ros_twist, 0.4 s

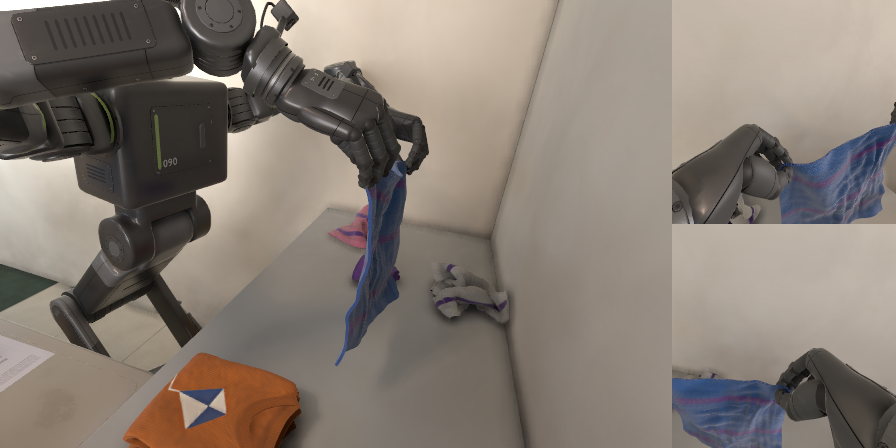R 560 -139 1192, 21 48 -85, 97 1 25, 0, tips 17 45 122, 20 58 125, 4 55 124, -12 52 122, -28 53 109. L 537 99 1148, 31 -62 -72, -95 -14 -29, 0, tips 16 -43 122, 21 -58 125, 4 -54 123, -13 -53 122, -28 -55 109. Base. Camera 715 -563 1304, -38 83 -40, 89 45 9

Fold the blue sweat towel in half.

right_twist: {linear: {x: 0.008, y: -0.012, z: -0.041}, angular: {x: -0.07, y: -0.13, z: 0.19}}
right_gripper: {position: 0.000}
right_thumb: {thumb_x: 0.000, thumb_y: 0.000, thumb_z: 0.000}
right_index: {index_x: 0.000, index_y: 0.000, index_z: 0.000}
right_middle: {middle_x: 0.000, middle_y: 0.000, middle_z: 0.000}
right_ring: {ring_x: 0.000, ring_y: 0.000, ring_z: 0.000}
right_little: {little_x: 0.000, little_y: 0.000, little_z: 0.000}
left_twist: {linear: {x: -0.013, y: 0.002, z: 0.021}, angular: {x: 0.15, y: -0.05, z: 0.08}}
left_gripper: {position: 0.000}
left_thumb: {thumb_x: 0.000, thumb_y: 0.000, thumb_z: 0.000}
left_index: {index_x: 0.000, index_y: 0.000, index_z: 0.000}
left_middle: {middle_x: 0.000, middle_y: 0.000, middle_z: 0.000}
left_ring: {ring_x: 0.000, ring_y: 0.000, ring_z: 0.000}
left_little: {little_x: 0.000, little_y: 0.000, little_z: 0.000}
cmd_vel: {linear: {x: 0.000, y: 0.000}, angular: {z: 0.000}}
